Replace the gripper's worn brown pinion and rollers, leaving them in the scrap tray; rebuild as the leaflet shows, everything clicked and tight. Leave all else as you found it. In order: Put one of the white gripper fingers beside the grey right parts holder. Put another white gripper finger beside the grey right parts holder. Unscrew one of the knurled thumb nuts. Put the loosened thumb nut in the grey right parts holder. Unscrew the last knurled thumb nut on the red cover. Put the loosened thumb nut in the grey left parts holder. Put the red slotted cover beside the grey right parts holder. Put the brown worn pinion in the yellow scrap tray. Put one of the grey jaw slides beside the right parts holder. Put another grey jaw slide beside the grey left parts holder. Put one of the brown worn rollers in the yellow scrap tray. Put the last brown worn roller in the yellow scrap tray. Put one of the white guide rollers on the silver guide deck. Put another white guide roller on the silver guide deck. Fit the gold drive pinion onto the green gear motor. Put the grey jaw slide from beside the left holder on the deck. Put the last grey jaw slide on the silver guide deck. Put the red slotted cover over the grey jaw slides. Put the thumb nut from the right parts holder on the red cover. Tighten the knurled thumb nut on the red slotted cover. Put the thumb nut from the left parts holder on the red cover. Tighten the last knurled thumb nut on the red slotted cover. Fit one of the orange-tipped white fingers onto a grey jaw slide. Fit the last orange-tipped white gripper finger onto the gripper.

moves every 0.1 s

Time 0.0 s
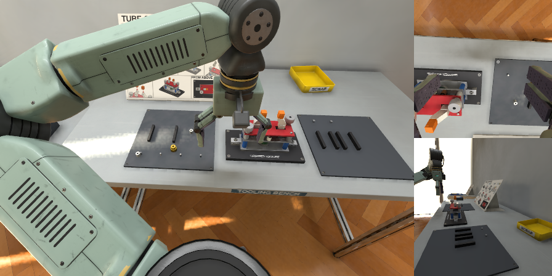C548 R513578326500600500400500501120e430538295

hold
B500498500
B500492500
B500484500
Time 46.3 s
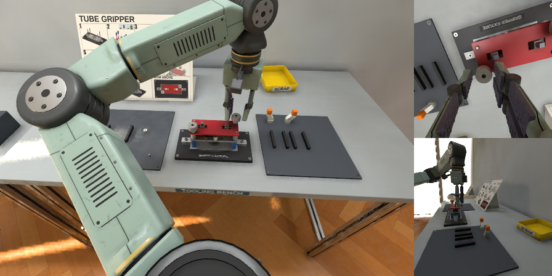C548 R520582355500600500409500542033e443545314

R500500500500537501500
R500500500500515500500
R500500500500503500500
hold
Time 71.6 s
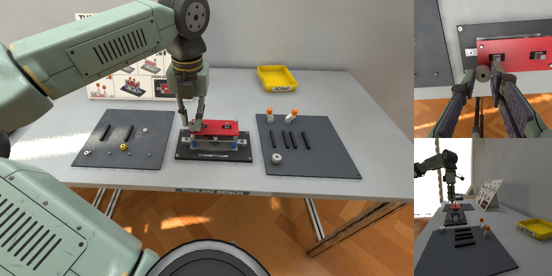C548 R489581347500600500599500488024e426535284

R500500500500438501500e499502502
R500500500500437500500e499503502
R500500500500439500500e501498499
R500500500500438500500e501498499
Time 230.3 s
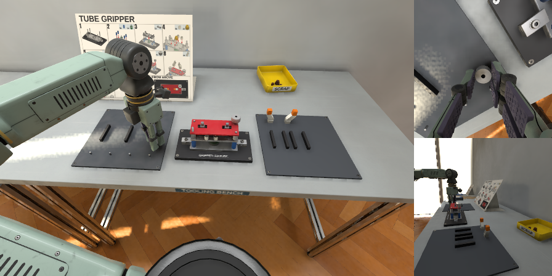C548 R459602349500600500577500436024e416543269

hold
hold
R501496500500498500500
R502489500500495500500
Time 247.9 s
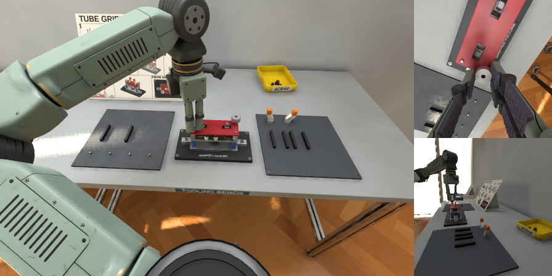C548 R490582347500600500526500403024e424544289

R501501500500562500500e501499501
R500501500500561500500e501499500
R500501500500562500500e500503502
R500501500500561500500e500501501
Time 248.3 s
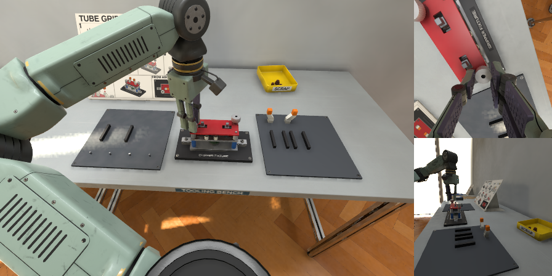C548 R490582347500600500441500419024e424544289

R500501500500562500500e500502502
R500501500500562500500e500501501
R500501500500562500500e500497498
R500501500500562500500e500503501
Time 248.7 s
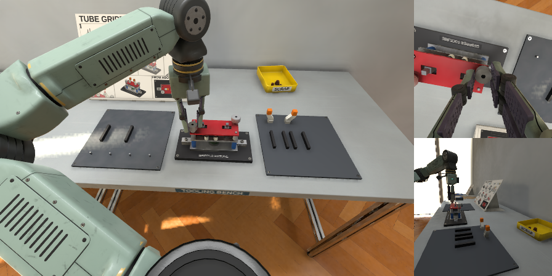C548 R490582347500600500400500495024e424544289

R500501500500559500500
R500501500500538500500
hold
hold
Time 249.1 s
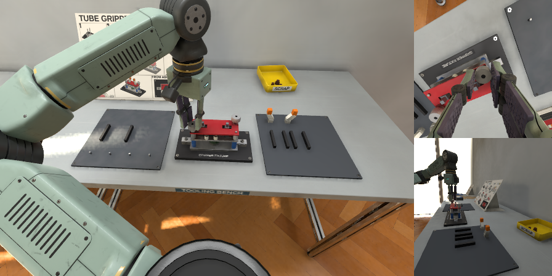C548 R490582347500600500413500549024e424548292

hold
R500501500500495500510
R501501500500486500509
R501501500500466500500e501484492
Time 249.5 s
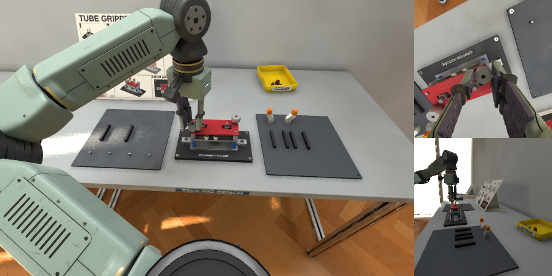C548 R490582347500600500409500542029e424547291

R500499501500448500500
R499499500501441500500
R500500500501439500500
R500500500500438500500e503484491
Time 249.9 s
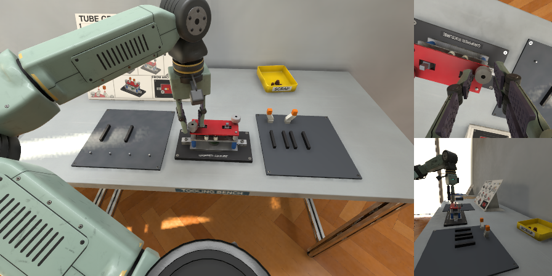C548 R490583347500600500407500464033e425537286

R500499501500437499500e501495497
R499499501500439500500e500497498
R499500500500438500500e500499499
R500500500500439500500e499502500
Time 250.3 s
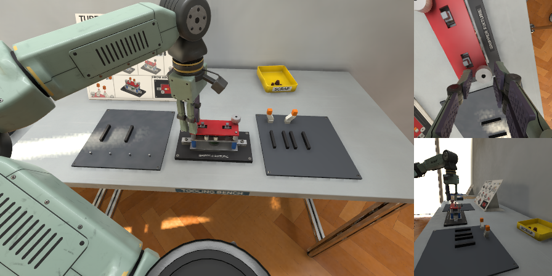C548 R490582347500600500471500404033e426535285

R500500500500439500500e500500499
R499500500500439500500e500501500
R499500500500438500500e499503501
R500500500500437500500e500499499
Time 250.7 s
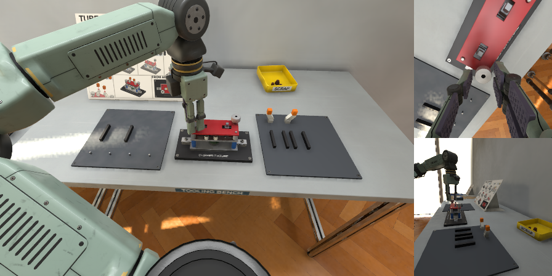C548 R489582347500600500556500417033e425536285

R500500500500437500500e501498500
R500500499500439500500e500500500
R500500499500438500500e500500500
R500500500500439500500e500501501
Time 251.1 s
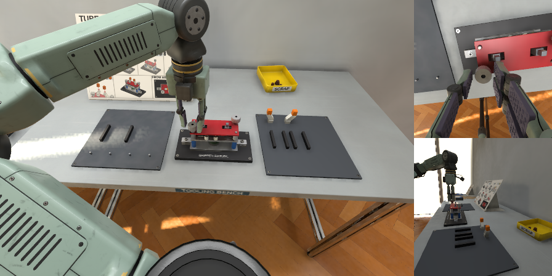C548 R489582347500600500600500491033e425535284

R500499500500437500500e500503502
R500500500500438500500e501498499
R500500499500437500500e501498499
R501500499500439500500e500499500
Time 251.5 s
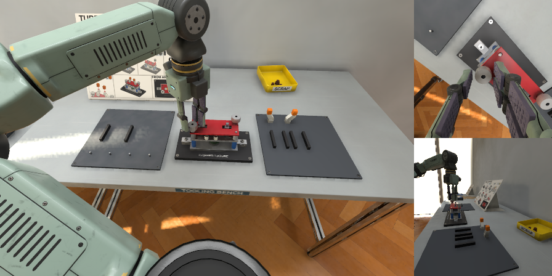C548 R489582347500600500576500565033e425535284

R501500500500439500500e501499501
R500500500499438500500e501501502
R500500500500441500500e502495498
R500500500500463500500
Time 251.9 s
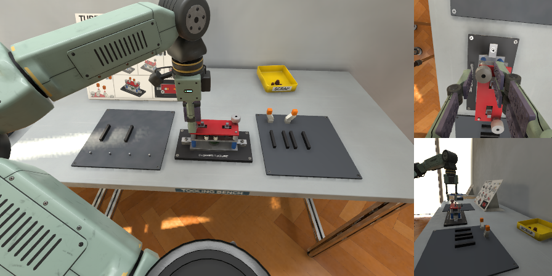C548 R490582347500600500488500599033e426534284

R500500500500485500500
hold
R500500500
R500499500500501500486
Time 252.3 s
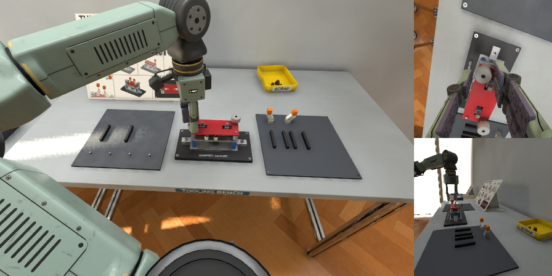C548 R490582347500600500475500597033e426533283

R500499500500506500500
R500500500500514500500
R500501500500533500500
R500501500500551500500
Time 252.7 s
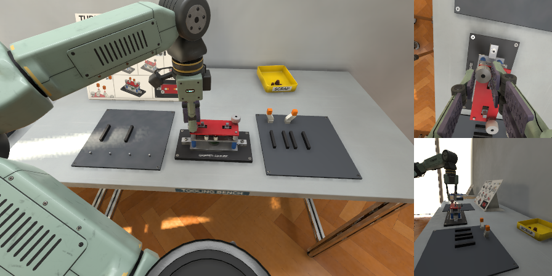C548 R490582347500600500489500599024e425536285

R500501500500561500493e494530515
R500501500500563500504e496521510
R500501500500563500500e499510505
R500501500500561500500e500501500
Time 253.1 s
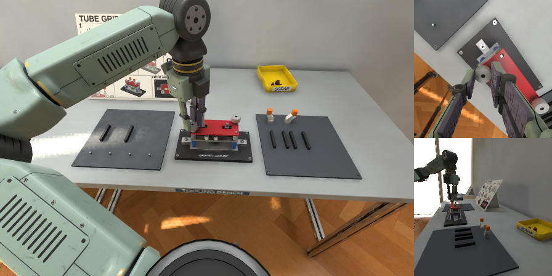C548 R490582347500600500568500573024e424544289

R500501500500562500500e500500500
R500501500500563500500e500502501
R500501500500561500500e500500500
R500501500499562500500e500500500
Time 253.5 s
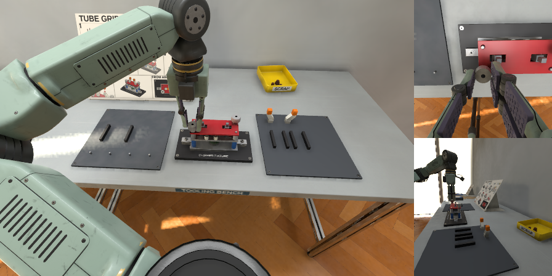C548 R489582347500600500600500493024e424544289

R500501500500562500500e500499500
R500501501500562500500e500499500
R500501501500562500500e500503502
R500501501500562500500e501501501
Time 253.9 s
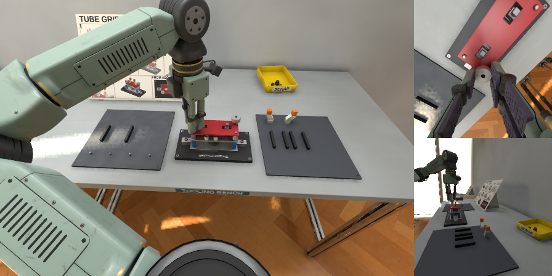C547 R490582347500600500547500412024e424544289

R501501500500562500500e500503502
R501501500500562500500e500501501
R501501500500563500500e501496499
R501501500500561500500e501500501
